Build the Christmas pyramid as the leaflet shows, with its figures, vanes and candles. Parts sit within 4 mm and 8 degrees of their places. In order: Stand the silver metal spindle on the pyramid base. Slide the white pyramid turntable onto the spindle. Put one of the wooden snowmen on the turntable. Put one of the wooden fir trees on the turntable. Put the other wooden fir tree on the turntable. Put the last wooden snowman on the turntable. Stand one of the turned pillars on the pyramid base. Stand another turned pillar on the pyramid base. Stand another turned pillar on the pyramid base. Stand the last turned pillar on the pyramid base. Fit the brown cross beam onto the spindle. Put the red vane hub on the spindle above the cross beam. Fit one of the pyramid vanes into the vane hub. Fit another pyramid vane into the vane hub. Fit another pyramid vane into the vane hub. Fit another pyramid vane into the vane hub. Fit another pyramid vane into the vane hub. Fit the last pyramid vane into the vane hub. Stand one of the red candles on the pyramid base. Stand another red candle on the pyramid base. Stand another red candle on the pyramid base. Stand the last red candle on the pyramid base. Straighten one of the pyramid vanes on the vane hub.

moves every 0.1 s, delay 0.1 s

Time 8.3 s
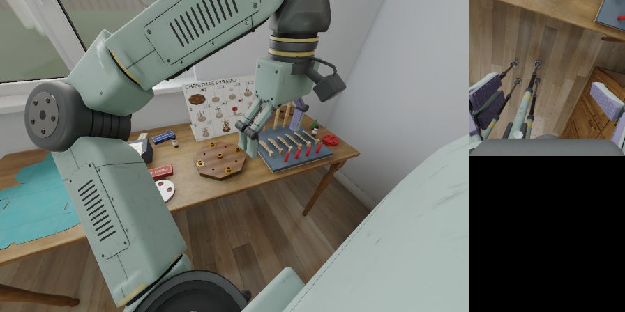C543 R519549316500600501582500557120e440531304 E465543

hold
R500497500
R500490500e500491500
R500482500e500482500
R500477500e500477500
R500476500e500477500
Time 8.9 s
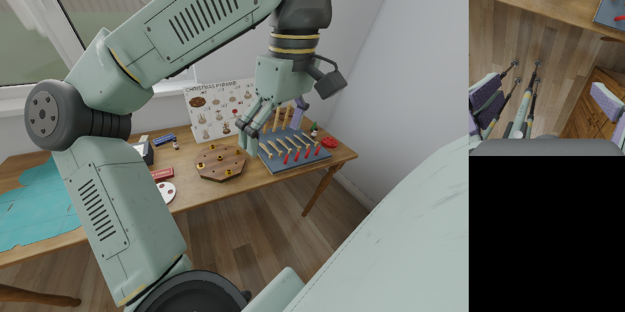C543 R518548316500600501582500557120e440532304 E465543

R500478500e500478500
R500484500e499481500
R500493500
hold
hold
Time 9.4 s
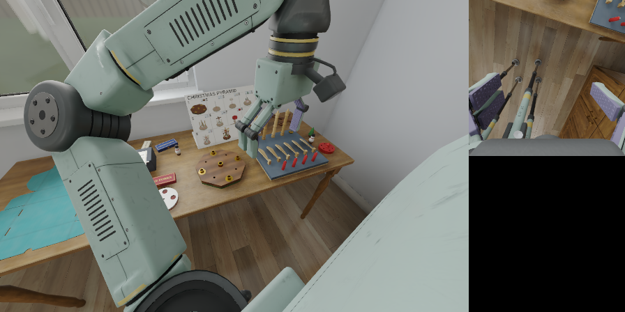C543 R519549316500600501582500557120e440531304 E465543

hold
hold
hold
B501498500
B502495501
B503491502
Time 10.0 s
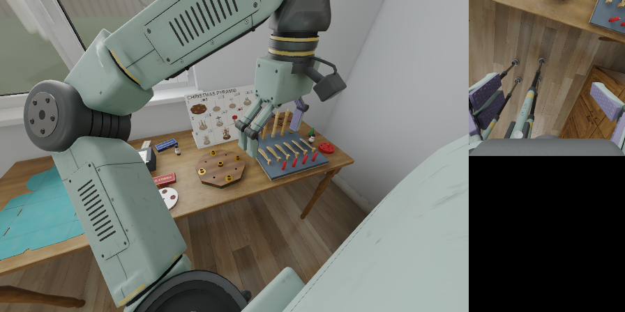C543 R519548316500600501582500557120e440531304 E465543

B504487503
B505483504
B506480504
B507477505
B508474506
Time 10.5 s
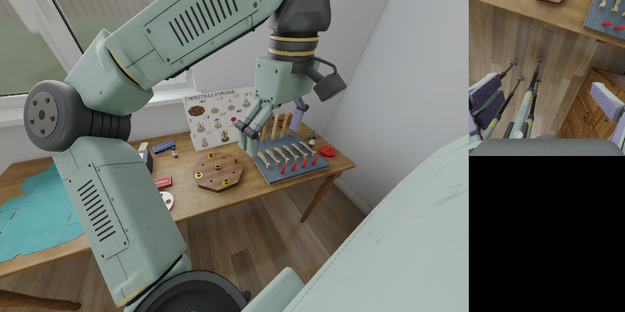C543 R518548316500600501582500557120e440531303 E465543

B509470507
B510467507
B511464508
B512462508
B513461508
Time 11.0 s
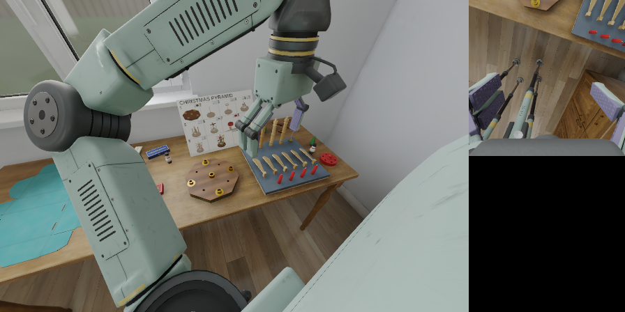C543 R518548316500600501582500557120e439531303 E465543

B513459509
B513457510
B514456510
B514456509
B514456510
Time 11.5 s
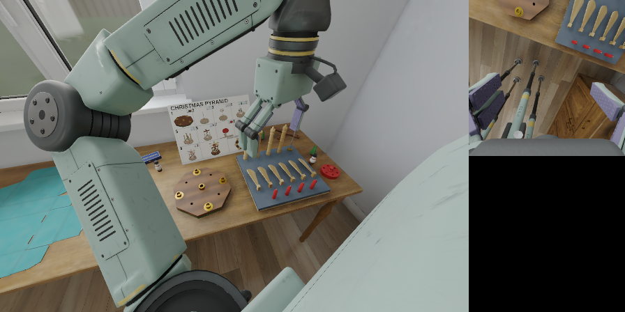C543 R518549316500600500582500557120e439531302 E465543

B514455510
B514455510
B514456509
B514457510
B514458509
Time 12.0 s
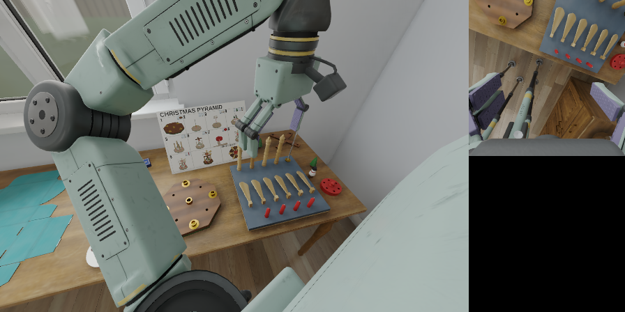C543 R519548316500600501582500557120e439531302 E465543

B512461509
B512462508
B511464508
B510467507
B510469507
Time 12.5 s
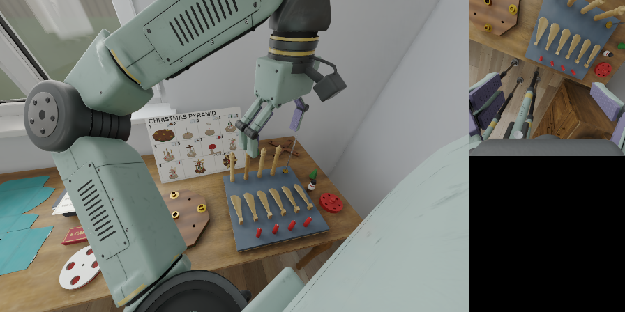C543 R518548316500600500582500557120e439531303 E465543

B509473506
B508476505
B506480504
B505483504
B504486503
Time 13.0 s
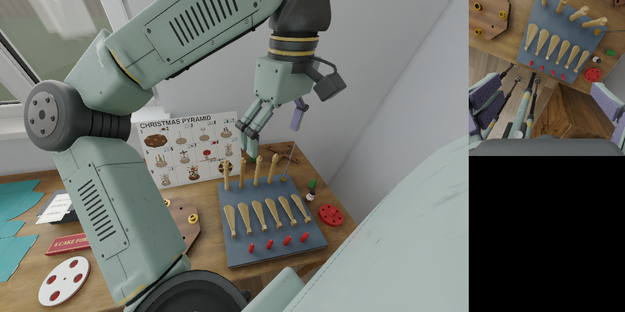C543 R518549316500600500582500557120e440531303 E465543

B503490502
B502494501
hold
hold
hold
R503504507500498500500
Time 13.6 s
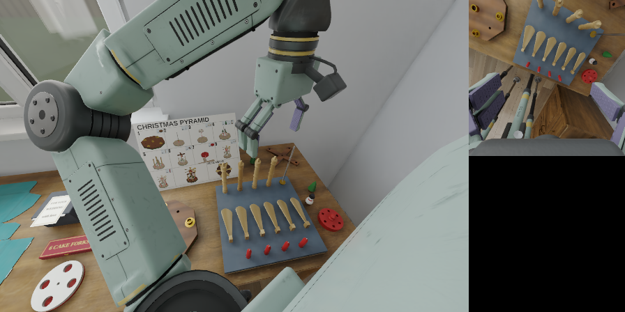C543 R518549316500600500582500557120e440531304 E465543

R506508516501494501460
R508516529502485502460
R508521537504477503460
R505524539504472504460
R503524537503469504460e510499506
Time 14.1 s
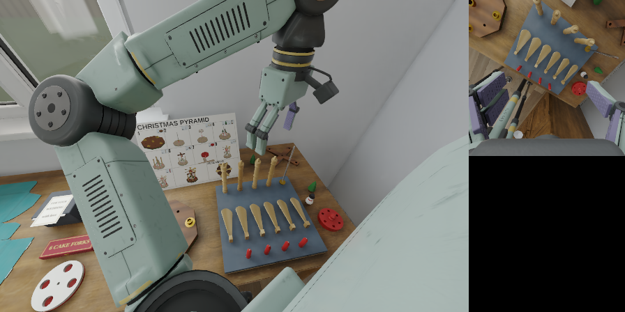C543 R521555327497600503569500573107e443530305 E465543

R501523535502468502460e509507512
R501523533501467500460e507507510
R501523530501466499460e504506507
R501522527501467497460e502515512
R501521527501467496460e498517511
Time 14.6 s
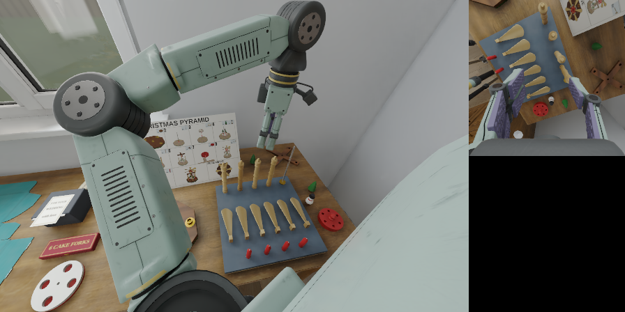C543 R522567345492600501516501599061e448531309 E465543

R501522526501467495500
R502522524501467496500
R502522524501467497500e500512507
R503523524501467499500e505517512
R503524522499467502500e511512512
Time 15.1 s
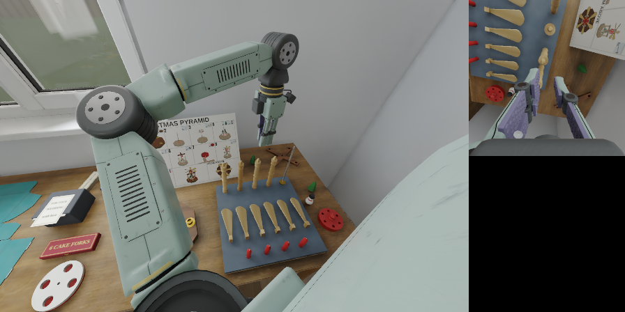C543 R523579359499600499455500590021e448538314 E465543

R505523519496468505500
R506523519493468507500
R508524517490470507500
R509525514487470507500
R511525511485472507500e536515518
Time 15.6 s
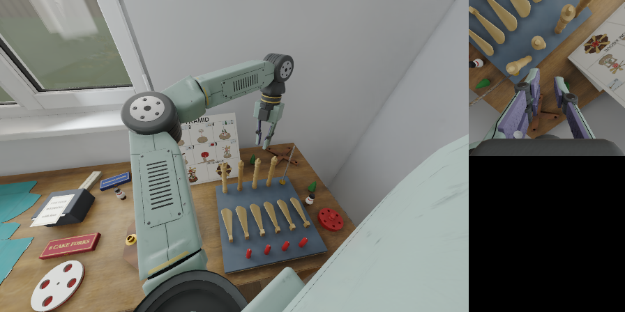C543 R526592370494599487413501549021e460543322 E465543

R514525510483473506500e539520518
R518525507482473504500
R521526504482473502500
R525528500482472500500
R528528496484473498500
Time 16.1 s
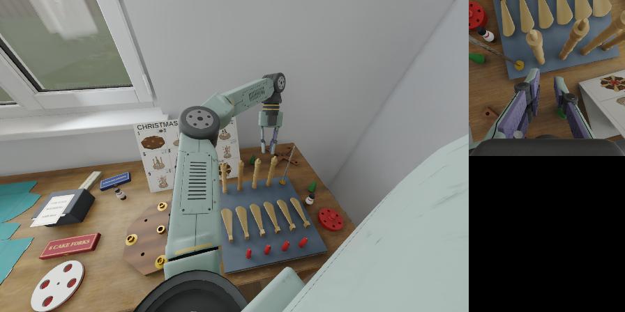C543 R534605374501588453400500499021e479556331 E465543

R528527492488476497500
R526523489493480497500
R519517488496486498500
R510510491498493499500
R504504495
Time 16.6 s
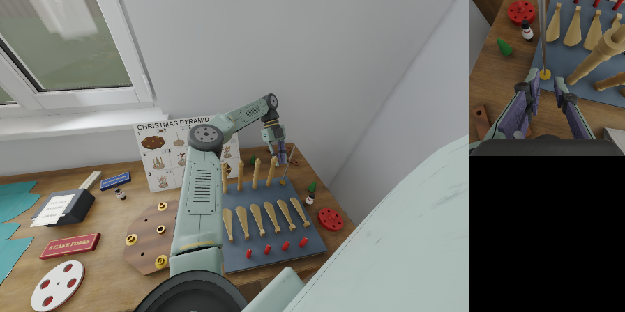C543 R547618370525577441409500460021e478568334 E465543

hold
hold
hold
R502505495
R504510490
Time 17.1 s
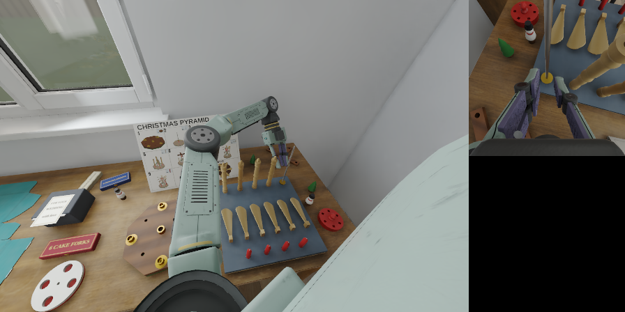C543 R549619369527577442409500458021e476569333 E465543

R505512485500499499500
R507513483
R507512485
R506509488
R503506492
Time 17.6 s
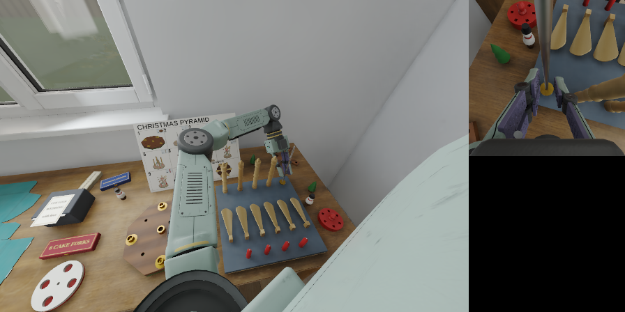C543 R552626362528576442410501457021e471571333 E465543

R502504494
hold
R501501499
hold
hold
R500500500500501500478
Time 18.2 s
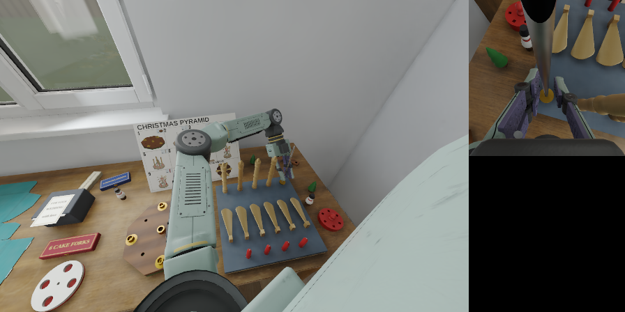C543 R553628359528576442410501457021e470571333 E465543

hold
hold
hold
hold
hold
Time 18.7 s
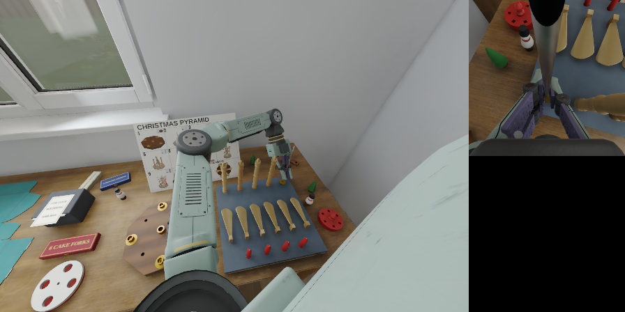C543 R553628359528576442409501458005e471571333 E465543

hold
hold
R499499500
R500493500
R500487500
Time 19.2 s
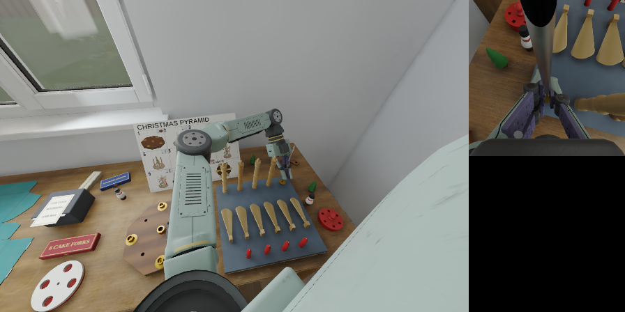C543 R553628359528576442409501458004e470571333 E465543

R500482500
R499478499
R499468496
R499460491
R496457481
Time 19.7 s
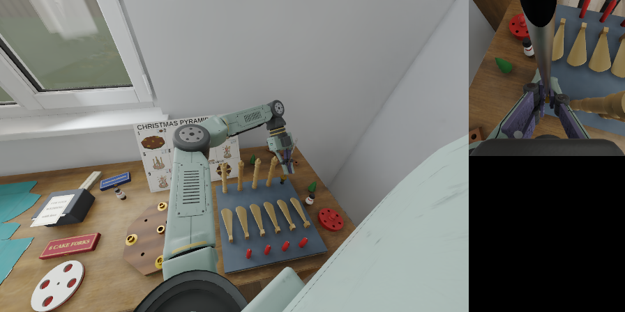C543 R553617358528577442409501458004e470566332 E465543

R491457471
R482464464
R473472462
R465481465499498500500
R458486468499496500500
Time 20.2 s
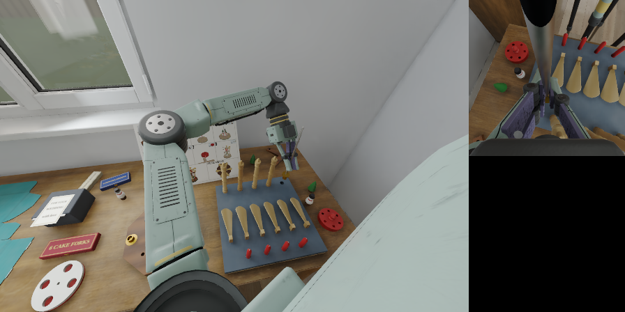C543 R546597343528577443409501458004e456553325 E465543

R452490474499494500500
R449494479499492500500e450491460
R447497482499490500500
R446498485499489500500
R446499488499489500500
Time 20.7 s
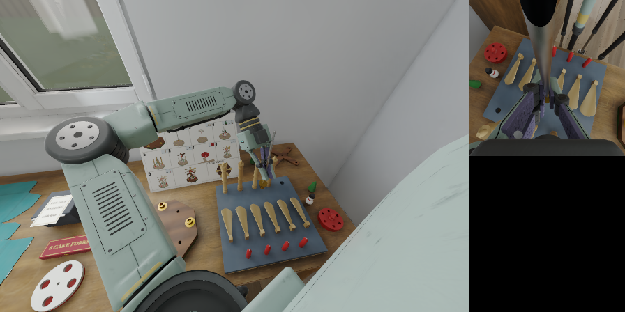C543 R521592329535577447416501446004e429548305 E465543

R447501489499488500500
R445503490499487500500
R446503490500487500500
R446504490500488501500
R446505490500488501500
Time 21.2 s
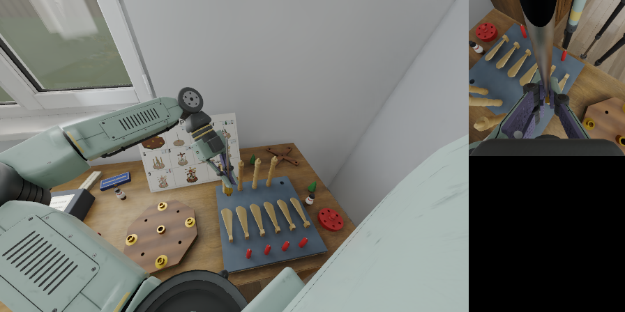C543 R492593323547577456431501428004e410549277 E465543

R447507490499489500500
R446509489499489500500
R447510487500490501500
R448510486500491501500
R447512485500494501500
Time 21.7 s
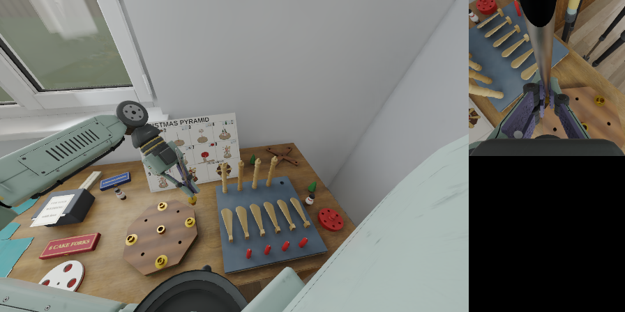C543 R464597317555577466447500415004e403553251 E465543

R449514484500496500500
R457516485
R466516486
R478514490
R488510495
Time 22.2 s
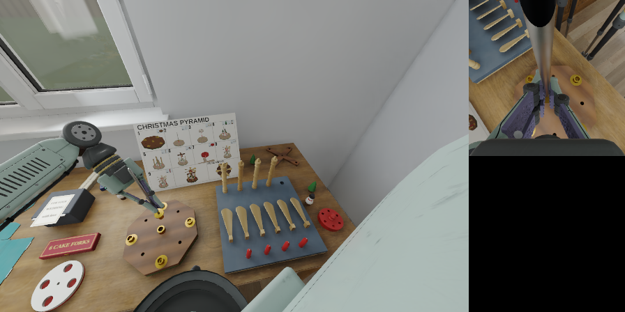C543 R439604308558576471454501411004e401559236 E465543

R495505499
R499502500
hold
R500500500
R500501500
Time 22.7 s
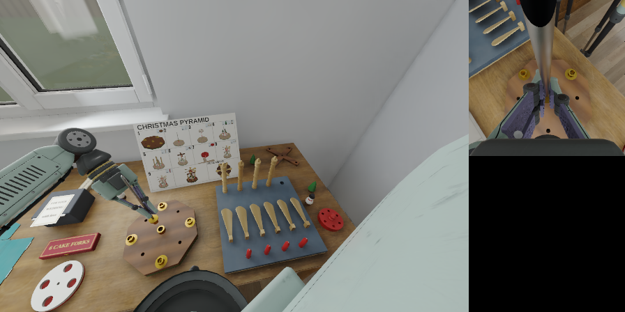C543 R436607307557577470453500412004e401561234 E465543

R500506500
R500513501501500500500
R500518501
R500520500
R500515500
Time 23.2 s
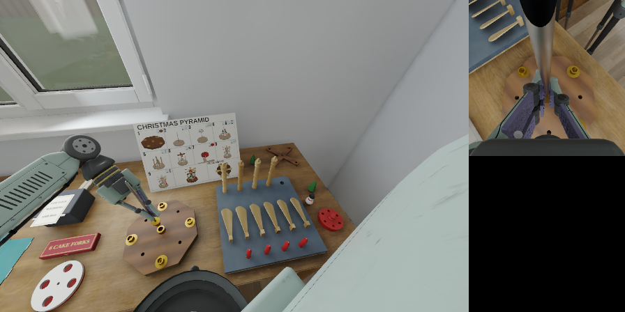C543 R436613307557577471453501412004e400564234 E465543

R500509500
R500504500
hold
R500500500
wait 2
R500502499
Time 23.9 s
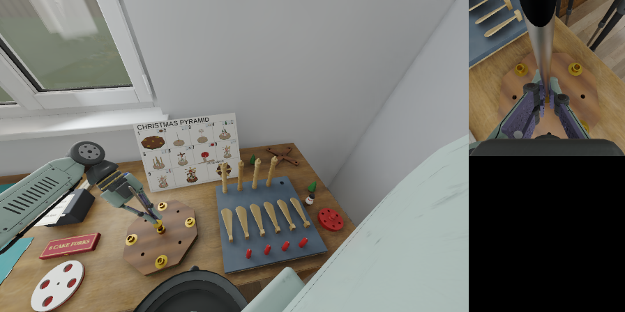C543 R436617307557577471453501412004e400566234 E465543

R499504498500500499500
R499505497
R499504499
R500504500
R500505500
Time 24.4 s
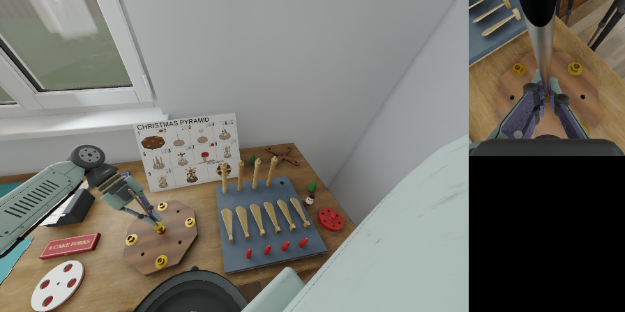C543 R435619306558576471453502412004e400567233 E465543

R500505500
R500504500
R500504500
R500505500
R500505500
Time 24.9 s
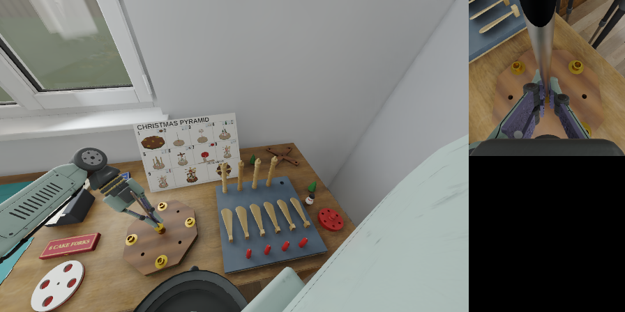C543 R435622306558576471453502412004e400568233 E465543

R500504500
R500503500
hold
hold
hold
R500500500500500500514
